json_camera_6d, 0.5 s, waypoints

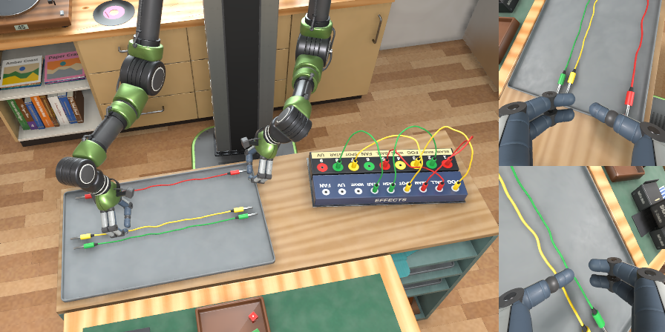R -343 180 1368, 32 88 36, -22 44 -87, 19, tips 0 -19 130, 12 17 131, -12 17 131. L 4 32 1440, -38 82 44, -38 -57 73, 18, tips 0 18 129, 12 -17 130, -12 -16 130. Base. Camera 1269, 0 -59 -81
{"right": {"position": [-0.343, 0.180, 1.368], "rotation": [0.922, -0.198, -0.332, -0.219, 0.438, -0.872], "gripper": 0.019, "thumb": [0.000, -0.019, 0.130], "index": [0.012, 0.017, 0.131], "middle": [-0.012, 0.017, 0.131]}, "left": {"position": [0.004, 0.032, 1.440], "rotation": [-0.844, -0.106, -0.525, -0.383, -0.566, 0.730], "gripper": 0.018, "thumb": [0.000, 0.018, 0.129], "index": [0.012, -0.017, 0.130], "middle": [-0.012, -0.016, 0.130]}, "base": [0.000, 0.000, 0.000]}

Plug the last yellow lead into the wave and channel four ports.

{"right": {"position": [-0.467, 0.177, 1.384], "rotation": [0.988, -0.016, 0.154, 0.134, 0.590, -0.796], "gripper": 0.018, "thumb": [0.000, -0.019, 0.130], "index": [0.012, 0.017, 0.130], "middle": [-0.012, 0.017, 0.130]}, "left": {"position": [-0.023, 0.095, 1.439], "rotation": [-0.974, 0.212, -0.084, -0.182, -0.503, 0.845], "gripper": 0.018, "thumb": [0.000, 0.018, 0.130], "index": [0.012, -0.017, 0.130], "middle": [-0.012, -0.016, 0.130]}, "base": [0.000, 0.000, 0.000]}
